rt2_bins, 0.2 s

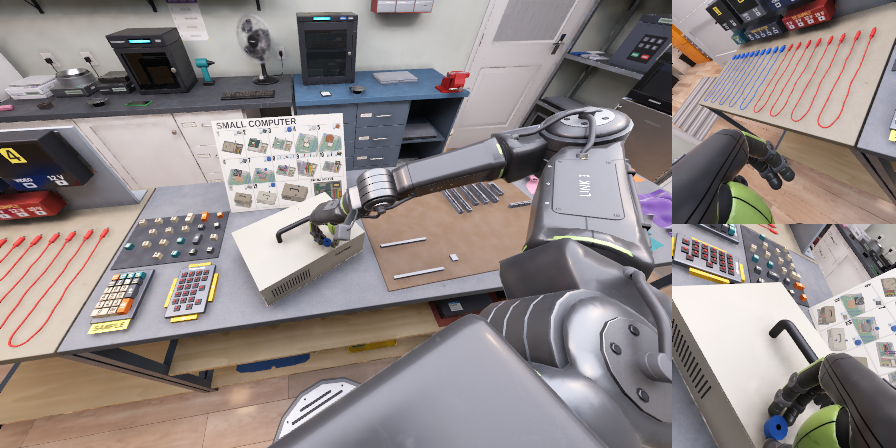R 417 -181 114, 0 0 -100, 83 56 0, 18, tips 15 27 125, 24 60 126, 6 60 125, -10 40 66, -22 40 60. L 346 469 218, 0 0 -100, -82 -57 0, 39, tips 15 -20 124, 23 -74 126, 6 -74 125, -10 -40 66, -21 -39 60. Base. Head -28 48. Camera 91 -36 572, 59 -31 -74, -47 -88 0

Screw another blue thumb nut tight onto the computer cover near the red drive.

0 128 129 128 128 128 103 212 128 128 128 128 128 128 128 126 128 128 128 128 128 128 128 128 128 128 128 128 128 150 128 128 128 128 128 128 128 128 128 128 128 128 128 128 128 128 128 128 128 128
